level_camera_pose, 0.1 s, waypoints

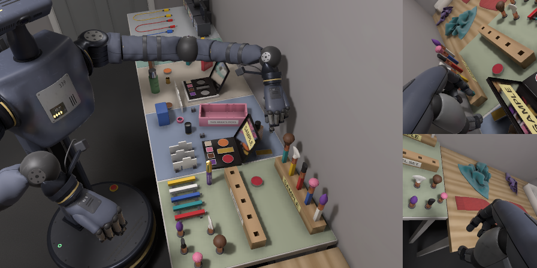R -237 695 395, 0 100 0, 93 0 -36, 16, tips 15 25 124, 15 69 126, 7 44 74, -10 40 66, -22 40 59. L 201 770 815, 3 100 -4, -11 4 99, 22, tips 15 -22 124, 15 -73 125, 6 -44 74, -10 -40 66, -22 -39 59. Base. Camera 1735, -3 70 71, 100 4 0
R441674349500600500593500464016t500500500i500500500m500500500r500500500l500500500 L550693454503600496489504599022t500500500i500500500m500500500r500500500l500500500 B500500500

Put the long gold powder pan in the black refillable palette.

R441674349500600500593500464015t500501500i500499500 L550713454503600496489504599022i500500499r500500499
